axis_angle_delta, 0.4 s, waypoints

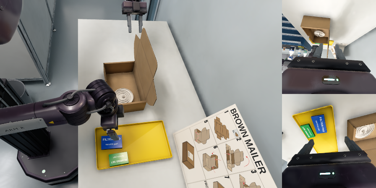R 370 -214 970, 24 -3 -97, 15 99 1, 106. L 520 209 1060, 0 -71 -71, 100 1 -1, 40. Base. Camera 309 -473 1589, 25 50 -83, 96 -22 16

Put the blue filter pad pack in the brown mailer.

right position: -2.2 -3.4 -6.0; rotation: -0.12 0.44 0.89 3.3
left position: 0.1 0.0 -0.1; rotation: 0.48 0.88 0.02 0.1
base: 0.0 0.0 0.0
